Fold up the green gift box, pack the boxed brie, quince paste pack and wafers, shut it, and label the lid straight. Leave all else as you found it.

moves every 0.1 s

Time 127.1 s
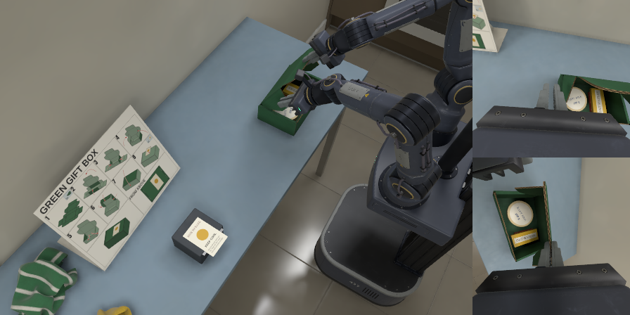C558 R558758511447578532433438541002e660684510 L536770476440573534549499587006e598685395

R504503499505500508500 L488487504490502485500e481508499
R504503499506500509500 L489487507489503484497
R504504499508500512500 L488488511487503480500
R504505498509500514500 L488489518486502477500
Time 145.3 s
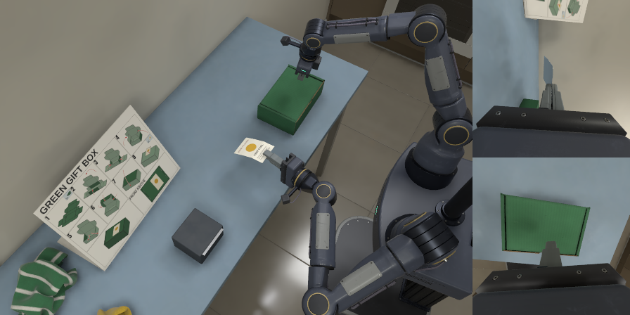C558 R558781513494599513532490594000e631697484 L524785436427508568495400505000e559798324

R497500513497505499500 L527500548499500499500e480499560
R496500513497505500500 L527500549499500499500e480489560
R496500514497505500500 L526500549499499499500e482482561
R496500513497505499500 L527500549499499499500e488480564
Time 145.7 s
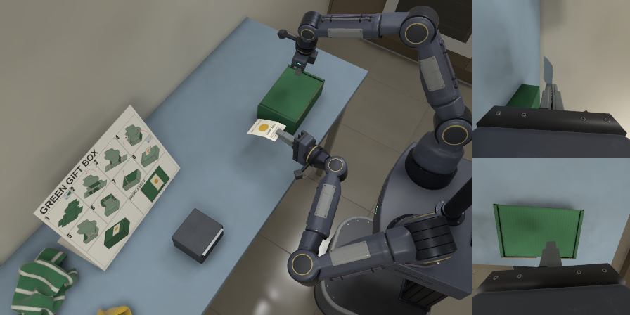C558 R556782519496600509539494592000e628700487 L535785457427510567493401507000e551795350

R496500513497505499500 L527500547499500499500e493477560
R496500513497505499500 L527500548499500498500e498477560
R497499512498505499500 L527499549e506485560
R498500511498504499500 L527500549499500499500e511485558
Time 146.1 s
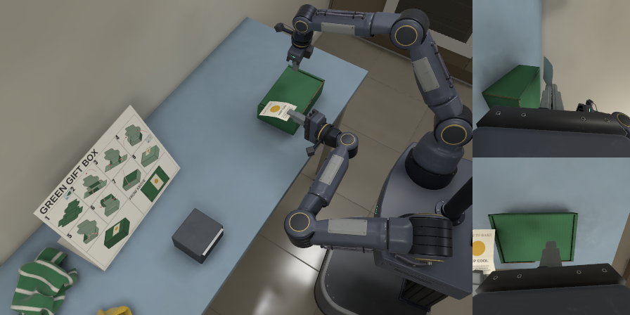C558 R554782525499600504546497588000e624705490 L547786481426513567491401508000e550787375

R498499509498504500500 L527500548499500499500e514481556
R498500508498503500500 L526499547499500499500e517482552
R498500506498502500500 L523500539499500499500e517481543
R498499504499502500500 L519499531499500499500e515483533
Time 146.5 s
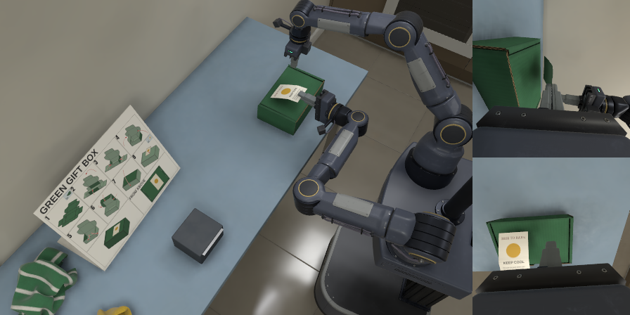C558 R553782529499600501550499587000e621709492 L556786499426514566489401510000e557780397

R499499503499502499500 L512499521e512488523
R499499502 L508499513e508496513
R500500501500501500500 L504499505
L502499501
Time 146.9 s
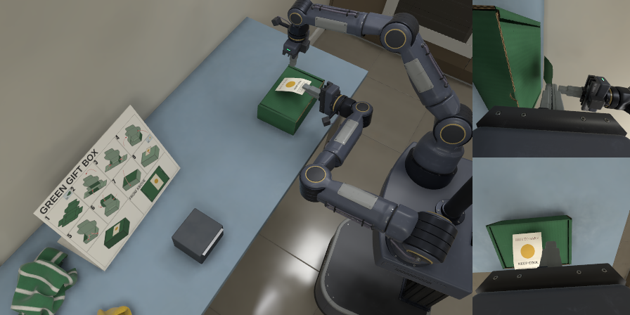C558 R552783531500600500552500585000e620711493 L561786507426516566489401511000e560777404

R501498499
hold
hold
hold
R500498497 L500499498
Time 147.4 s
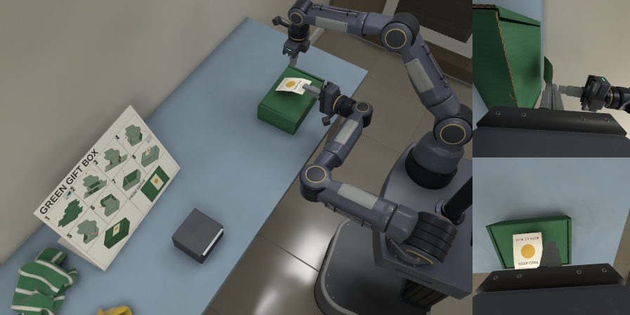C558 R552782531500600500552500585000e620711493 L561786507426516566489401511000e560777404

L499499497
hold
R501499498
hold
hold
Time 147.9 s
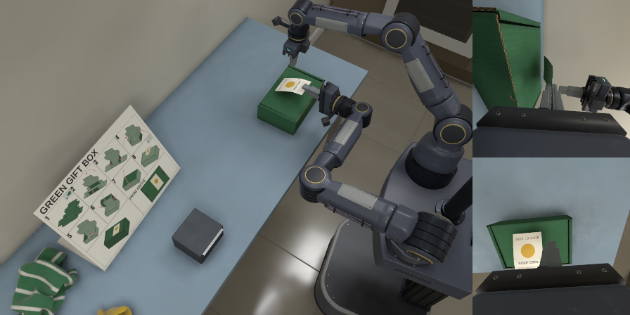C558 R552782530500600500552500585000e620711492 L561786507426515566489401511000e560777403

R495504490 L501506500
R490510481 L502514501
R487514476 L502517501e503502504
R487514477 L503516501500499499500e502496504
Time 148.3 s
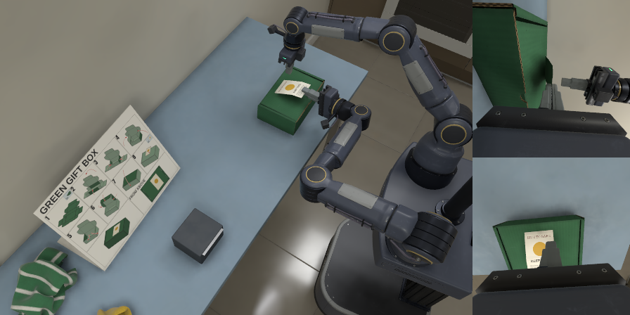C558 R548787523500600500552500585000e618711490 L561792508426515566489401510000e561778404

R489516479 L502513500e503497505
R491518483 L502509498
R495521489 L503508498
R499520495 L503508498
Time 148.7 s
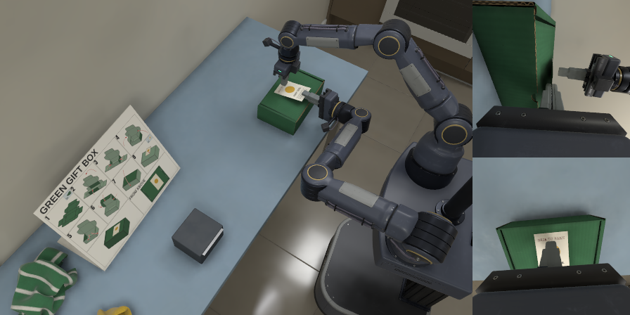C558 R544794518500600500552500585000e614713488 L562796508426516565488401511000e562778405

R501515499
R501511499
R501509499
R500508498
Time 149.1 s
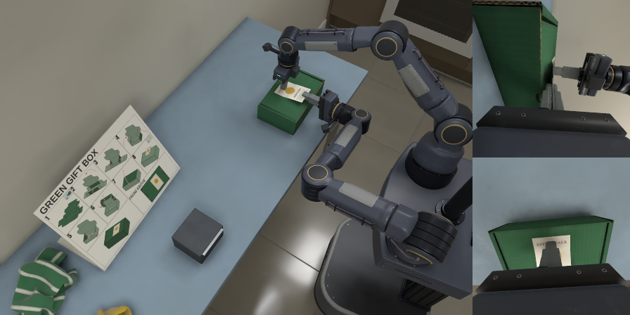C558 R544800518500600500552500585000e613715489 L562797508426516565488401511000e562778405

R500505499
hold
hold
L501500498500500501511
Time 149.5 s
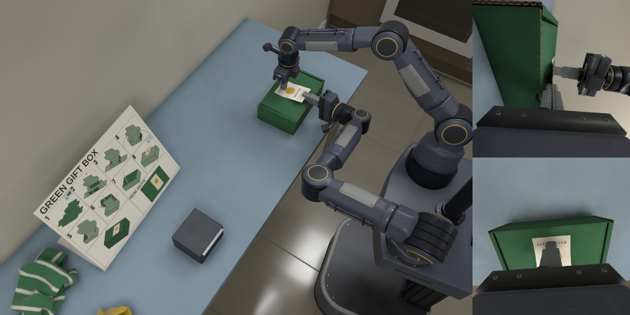C558 R544800518499600500553500585000e613715489 L562797508426516565488401510000e562779405

hold
hold
hold
L504500496
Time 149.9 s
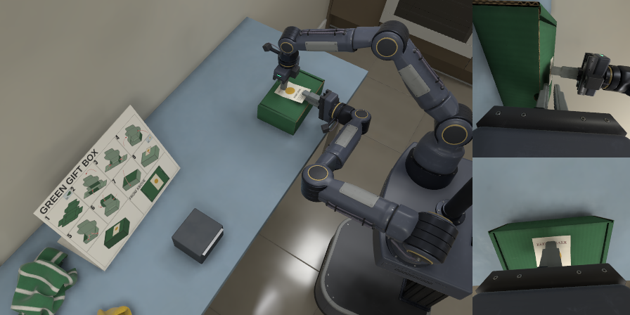C558 R544800518500600500553500585000e613715489 L562797508426515565489401510010e562778405

L510497492
L512494485500502500505
L505493478500505499500
L494491470499508499508
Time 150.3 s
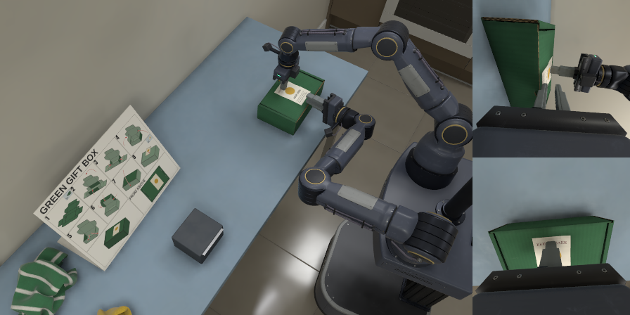C558 R544800518499600500553500585000e613715489 L565795501429516569488401511022e559778402

L486491464499512499500
R502501498 L481491461499514500508e470490436
R504495496 L479491459499514500500e474487430
R511492492 L481490459499514499507e481484429
